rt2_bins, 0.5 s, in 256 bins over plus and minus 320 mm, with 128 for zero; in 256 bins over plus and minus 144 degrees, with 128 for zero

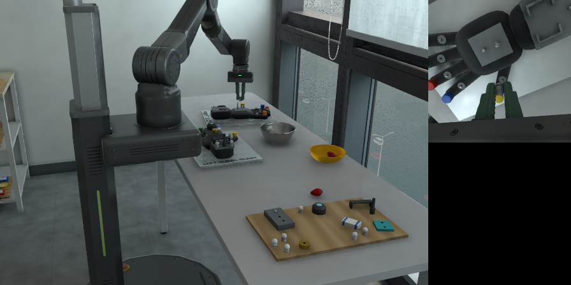R 519 514 87, 0 -1 -100, -88 47 -1, 12. Base. Camera -165 -1411 637, 26 90 -35, 96 -28 0

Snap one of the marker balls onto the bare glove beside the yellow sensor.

0 127 131 124 128 128 128 255 128 128 128
